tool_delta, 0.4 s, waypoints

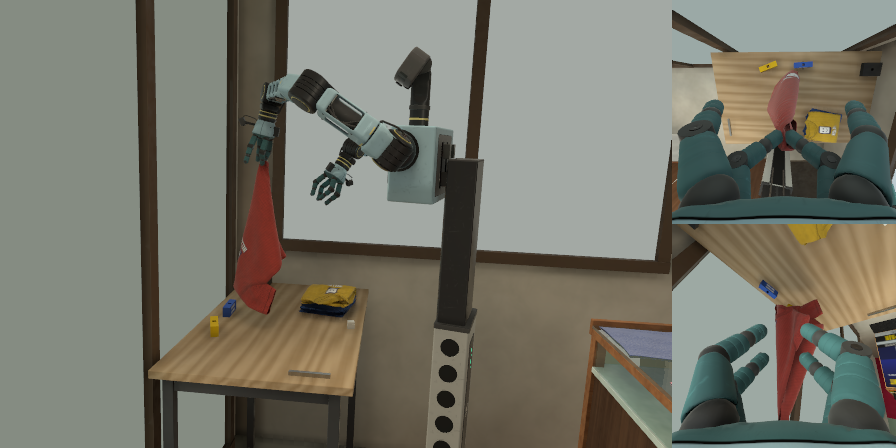R -48 210 1897, -53 82 -21, 61 19 -77, 34, tips 18 -25 131, 19 25 131, -19 26 131, -19 -26 131. L -257 79 1730, -21 98 3, 12 0 99, 112, tips 19 71 129, 19 -70 129, -19 -8 128, -19 8 128. Base. Camera 1450, 1 16 99, 100 -4 0

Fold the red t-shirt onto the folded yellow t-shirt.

R500500500500501498501t500500500i500500500m500500500r500500500 L499496499501500498499t500500500i500500499m500513493r500487493 B500508490
